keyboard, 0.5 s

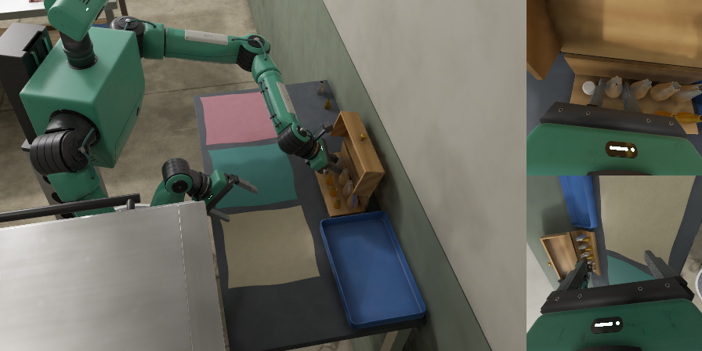R -70 1134 890, 71 69 12, -65 71 -25, 110. L 236 1231 1118, 74 66 9, 11 2 -99, 31. Base. Camera 2126, 0 75 66, 100 0 0

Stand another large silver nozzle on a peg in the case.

L> f2 q1 z15
